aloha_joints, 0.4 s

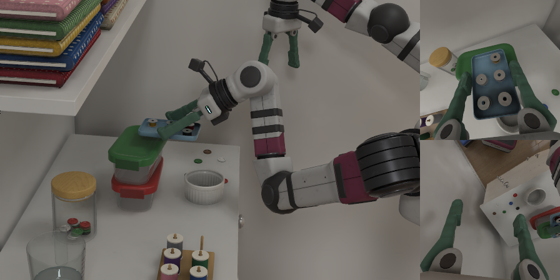R joints 115 7 6 -156 116 -160, 527 6 261, 0 0 -100, 0 100 0, 100. L joints 51 3 102 -35 -109 -152, 560 295 175, 62 53 -58, 64 -77 -1, 74. Torso joints 665. Camera -426 1116 734, 66 -63 -42, -67 -74 6
[0.893, 0.058, 1.785, -0.619, -1.907, -2.645, 0.74, 2.001, 0.128, 0.108, -2.731, 2.017, -2.788, 1.00, 0.665]

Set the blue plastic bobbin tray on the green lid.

[0.888, 0.227, 1.639, -0.435, -1.784, -2.543, 0.62, 2.006, 0.129, 0.098, -2.732, 2.015, -2.792, 1.00, 0.665]
